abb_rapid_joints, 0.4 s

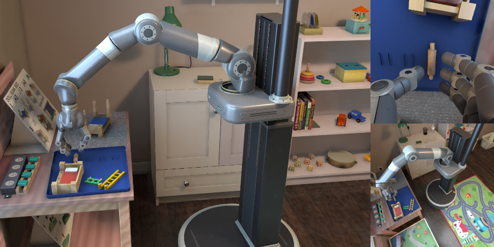R joints 8 62 -5 69 -10 59 -23, 734 -119 64, 0 1 -100, 99 -11 0, 28, tips 0 -27 176, 30 25 178, 0 24 178, -30 24 178. Torso joints 773. Base. Camera 736 1561 933, -25 -87 -42, -96 28 1
MoveAbsJ [7.7,61.8,-4.6,68.6,-9.5,58.5,-23.3], vmax, fine, tool0;
g_MoveTo 27.7;
Set_thumb [0.0,-26.7,176.4];
Set_index [30.3,24.6,178.2];
Set_middle [0.0,24.3,178.1];
Set_ring [-30.3,24.4,178.1];
Set_torso [772.8];
Set_base [0.0,0.0,0.0];

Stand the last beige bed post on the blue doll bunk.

MoveAbsJ [7.0,62.9,-4.8,68.2,-9.9,58.1,-23.1], vmax, fine, tool0;
g_MoveTo 27.6;
Set_thumb [0.0,-26.6,175.9];
Set_index [30.3,24.1,178.1];
Set_middle [0.0,24.4,178.0];
Set_ring [-30.3,24.5,178.0];
